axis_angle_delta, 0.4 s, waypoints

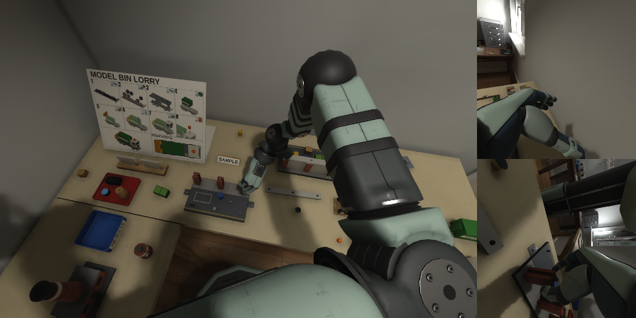R 406 -140 916, 23 41 -88, -87 50 0, 18, tips 12 18 104, 13 60 106, 6 36 59, -9 33 53. L 362 451 1242, 66 55 -51, 72 -65 24, 81, tips 13 10 103, 18 -89 104, 3 -89 105, -11 -90 102. Base. Head -18 57. Camera 121 -22 1563, 51 -17 -84, -31 -95 0

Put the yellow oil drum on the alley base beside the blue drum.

right position: 1.8 -0.5 3.6; rotation: -0.01 0.00 -1.00 6.6; gripper: 2.3; thumb: 0.0 -0.3 0.0; index: 0.0 0.4 0.0; middle: 0.0 0.0 0.2; ring: 0.0 0.0 0.3
left position: 0.0 0.0 0.0; rotation: -0.10 -0.97 0.21 0.1
base: 0.0 0.0 0.0
head: 0.1 0.0
